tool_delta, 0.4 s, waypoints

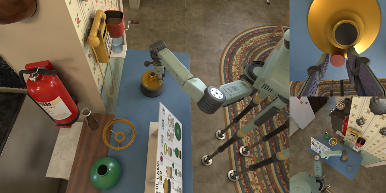R 101 1010 700, 13 99 -3, 15 1 99, 34. Base. Camera 1153, 0 87 49, 100 0 0

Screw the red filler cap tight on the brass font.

R499500503498514480500 B500500500
